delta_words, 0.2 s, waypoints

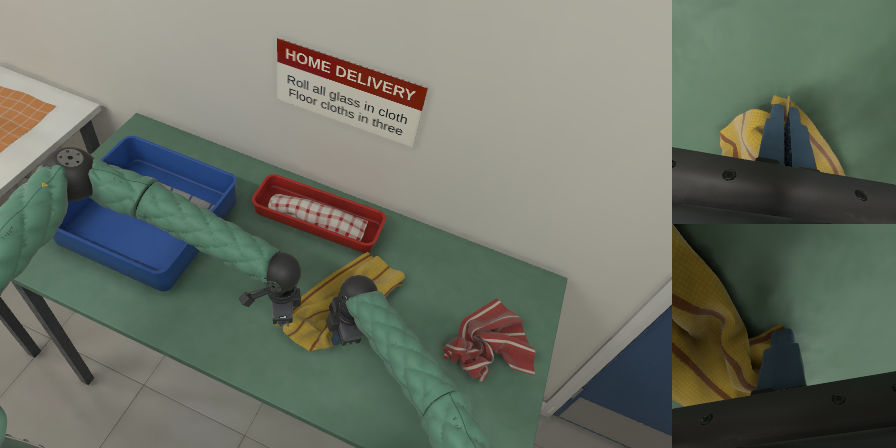R 104 1275 650, -16 99 -5, 29 0 -96, 0. L -39 1236 684, 0 100 0, -12 0 99, 3. Camera 2140, 6 78 63, 100 -8 0

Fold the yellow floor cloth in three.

R down 4 tipaway 0 L left 14 up 2 cw 2 open 1
